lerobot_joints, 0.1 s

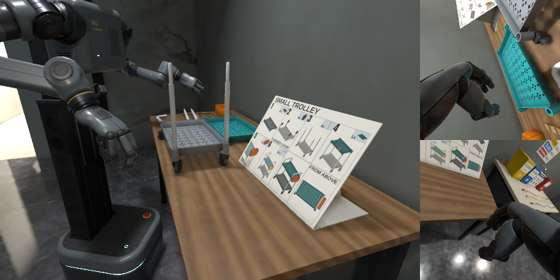R joints -43 67 10 130 31 -48 50, 396 -449 174, -1 0 -100, 97 -26 -1, 50, tips 17 13 123, 27 80 125, 6 80 125, -13 40 66. L joints -41 50 -7 136 -21 -38 1, 418 373 214, 50 63 -60, -79 62 0, 36, tips 16 -20 123, 26 -73 125, 6 -73 124, -13 -40 66. Torso joints 695. Base. Camera 707 -908 413, -17 92 -35, 98 18 0
{"right_j1.pos": -42.8, "right_j2.pos": 66.8, "right_j3.pos": 9.8, "right_j4.pos": 129.6, "right_j5.pos": 30.6, "right_j6.pos": -48.1, "right_j7.pos": 49.5, "right_grip.pos": 52, "right_thumb_x.pos": 16.5, "right_thumb_y.pos": 13.3, "right_thumb_z.pos": 123.4, "right_index_x.pos": 26.5, "right_index_y.pos": 79.6, "right_index_z.pos": 124.9, "right_middle_x.pos": 5.6, "right_middle_y.pos": 80.2, "right_middle_z.pos": 124.6, "right_ring_x.pos": -13.1, "right_ring_y.pos": 40.2, "right_ring_z.pos": 66.3, "left_j1.pos": -40.9, "left_j2.pos": 49.8, "left_j3.pos": -7.4, "left_j4.pos": 136.3, "left_j5.pos": -21.0, "left_j6.pos": -38.0, "left_j7.pos": 1.1, "left_grip.pos": 38, "left_thumb_x.pos": 16.2, "left_thumb_y.pos": -20.2, "left_thumb_z.pos": 123.1, "left_index_x.pos": 25.9, "left_index_y.pos": -73.0, "left_index_z.pos": 124.6, "left_middle_x.pos": 5.6, "left_middle_y.pos": -73.4, "left_middle_z.pos": 124.4, "left_ring_x.pos": -13.1, "left_ring_y.pos": -40.0, "left_ring_z.pos": 66.3, "t1.pos": 695.0, "forward.pos": 0.0, "left.pos": 0.0, "turn_left.pos": 0.0}

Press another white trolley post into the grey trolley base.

{"right_j1.pos": -42.8, "right_j2.pos": 66.8, "right_j3.pos": 9.7, "right_j4.pos": 129.6, "right_j5.pos": 30.5, "right_j6.pos": -48.1, "right_j7.pos": 49.5, "right_grip.pos": 52, "right_thumb_x.pos": 16.5, "right_thumb_y.pos": 12.9, "right_thumb_z.pos": 123.4, "right_index_x.pos": 26.4, "right_index_y.pos": 79.6, "right_index_z.pos": 124.9, "right_middle_x.pos": 5.6, "right_middle_y.pos": 80.1, "right_middle_z.pos": 125.0, "right_ring_x.pos": -13.4, "right_ring_y.pos": 40.8, "right_ring_z.pos": 65.6, "left_j1.pos": -44.0, "left_j2.pos": 48.2, "left_j3.pos": -3.4, "left_j4.pos": 134.3, "left_j5.pos": -17.2, "left_j6.pos": -35.5, "left_j7.pos": 6.2, "left_grip.pos": 38, "left_thumb_x.pos": 16.3, "left_thumb_y.pos": -20.0, "left_thumb_z.pos": 123.1, "left_index_x.pos": 25.7, "left_index_y.pos": -73.5, "left_index_z.pos": 124.6, "left_middle_x.pos": 5.6, "left_middle_y.pos": -73.4, "left_middle_z.pos": 124.3, "left_ring_x.pos": -13.3, "left_ring_y.pos": -40.3, "left_ring_z.pos": 65.9, "t1.pos": 695.5, "forward.pos": 0.0, "left.pos": 0.0, "turn_left.pos": 0.0}
